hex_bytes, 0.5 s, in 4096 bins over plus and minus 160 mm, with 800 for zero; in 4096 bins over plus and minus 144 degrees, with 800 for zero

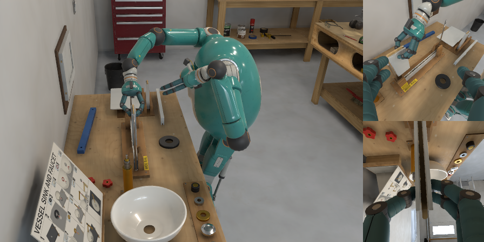R -187 784 1374, 13 64 -76, 99 -1 16, 13, tips 0 -15 144, 12 15 145, -12 15 145. L -8 636 1355, -66 54 52, 62 0 78, 109, tips 0 64 145, 12 -63 147, -12 -63 147. Base. Camera 1069, 2 51 86, 100 -3 0

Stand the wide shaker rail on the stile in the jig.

9ED7FD9E67FC7F97FAFFF80080080080080080080080080080080080080080080020E800800800800800800800800800800800800
